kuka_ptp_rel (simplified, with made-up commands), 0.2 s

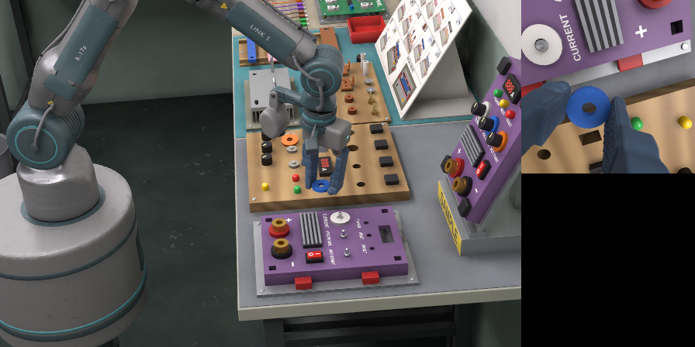R joints 26 29 102 4 55 -69, 504 -213 884, -7 9 -99, -66 75 12, 35. Torso joints 87. Base. Camera 1 -1546 1827, 24 81 -54, 94 -33 -7

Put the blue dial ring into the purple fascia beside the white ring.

PTP_REL {A1 2.78, A2 1.85, A3 -3.25, A4 -1.54, A5 2.21, A6 -9.83}
GRIP(29.3)
